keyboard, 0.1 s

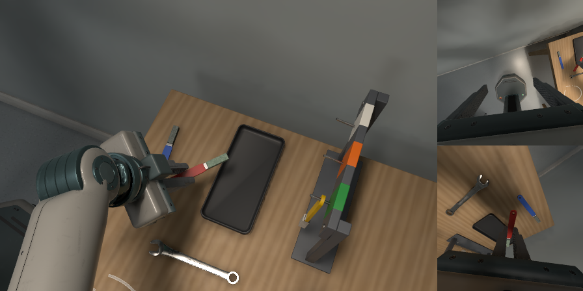R -81 641 241, 34 87 35, -43 -19 88, 15. L -465 321 534, 0 100 0, 84 0 -54, 128. Camera 732, -3 91 42, 100 3 0

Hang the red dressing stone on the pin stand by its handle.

R> d3 r9 w3 i3 e10 j2 x15
